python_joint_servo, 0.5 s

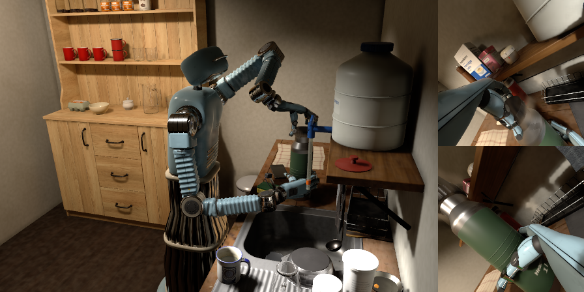R joints 9 12 -10 97 97 -46 9, 478 38 102, -31 95 0, 95 31 4, 93, tips 17 34 128, 25 143 127, 7 143 128, -11 144 122, -27 149 106. L joints 129 41 -96 119 79 -98 130, 482 28 303, 6 3 -100, -86 -50 -7, 74, tips 16 -44 128, 24 -134 128, 6 -135 128, -11 -129 122, -28 -131 106. Torso joints 387. Camera 615 -1447 795, -30 89 -35, 95 30 -3
right.servo_j([0.159, 0.208, -0.176, 1.700, 1.688, -0.803, 0.151])
right.gripper.move(0.093)
right.move_thumb(0.017, 0.034, 0.128)
right.move_index(0.025, 0.143, 0.127)
right.move_middle(0.007, 0.143, 0.128)
right.move_ring(-0.011, 0.144, 0.122)
right.move_little(-0.027, 0.149, 0.106)
left.servo_j([2.254, 0.722, -1.676, 2.083, 1.377, -1.710, 2.269])
left.gripper.move(0.074)
left.move_thumb(0.016, -0.044, 0.128)
left.move_index(0.024, -0.134, 0.128)
left.move_middle(0.006, -0.135, 0.128)
left.move_ring(-0.011, -0.129, 0.122)
left.move_little(-0.028, -0.131, 0.106)
torso.move(0.387)

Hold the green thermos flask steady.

right.servo_j([0.158, 0.207, -0.176, 1.695, 1.689, -0.804, 0.147])
right.gripper.move(0.078)
right.move_thumb(0.016, 0.049, 0.130)
right.move_index(0.024, 0.127, 0.129)
right.move_middle(0.006, 0.134, 0.128)
right.move_ring(-0.011, 0.139, 0.123)
right.move_little(-0.027, 0.149, 0.107)
left.servo_j([2.242, 0.713, -1.684, 2.089, 1.364, -1.707, 2.286])
left.gripper.move(0.059)
left.move_thumb(0.017, -0.056, 0.128)
left.move_index(0.024, -0.120, 0.129)
left.move_middle(0.006, -0.126, 0.127)
